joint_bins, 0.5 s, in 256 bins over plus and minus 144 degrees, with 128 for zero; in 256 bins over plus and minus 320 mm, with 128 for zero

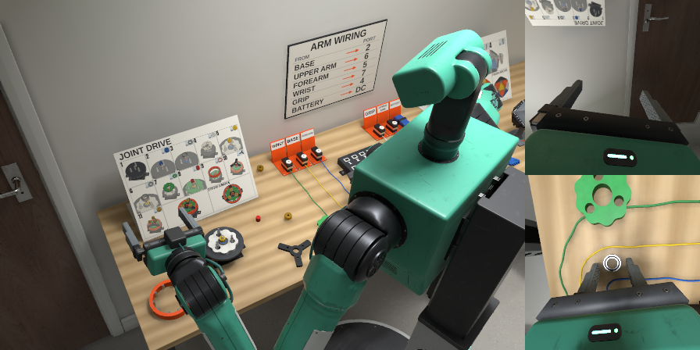R joints 33 68 -80 131 -130 56 -14, 319 -234 818, 4 29 -96, 99 -16 -1, 50. L joints -1 28 61 141 -100 78 -22, 402 467 1265, 97 -23 -7, 24 95 19, 110. Torso joints 722. Base. Camera -192 769 1996, 50 -52 -69, -72 -70 1

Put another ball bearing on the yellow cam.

128 128 128 128 127 128 128 24 128 128 128 128 128 128 128 255 128 128 128 128
